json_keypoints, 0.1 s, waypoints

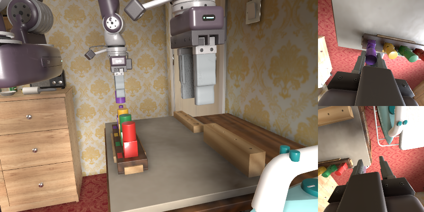R 407 -324 229, 3 -1 -100, 0 -100 1, 48. L 318 118 171, 0 0 -100, -1 -100 0, 33. Base. Camera 262 -658 291, 23 95 -22, 97 -25 -4
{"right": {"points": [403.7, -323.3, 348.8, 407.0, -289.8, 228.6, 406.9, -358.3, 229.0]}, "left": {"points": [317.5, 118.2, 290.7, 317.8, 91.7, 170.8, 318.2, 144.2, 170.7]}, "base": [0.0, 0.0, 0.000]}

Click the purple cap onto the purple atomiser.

{"right": {"points": [403.5, -322.8, 348.6, 407.3, -289.2, 228.4, 406.7, -358.6, 229.0]}, "left": {"points": [318.2, 117.9, 260.7, 318.0, 107.8, 140.7, 318.0, 128.2, 140.8]}, "base": [0.8, 0.0, -0.001]}
